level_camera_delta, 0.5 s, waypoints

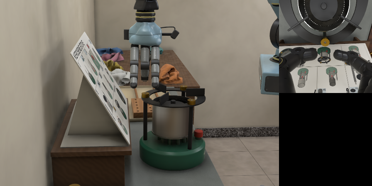R 17 299 1165, 0 100 -3, -3 -3 -100, 32, tips 0 -29 158, 30 124 157, 0 27 160, -30 122 159. Base. Camera 1369, 0 29 96, 100 0 0

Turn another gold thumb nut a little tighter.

R501548499t500499500i500501500m500501500r500503497 B500500500
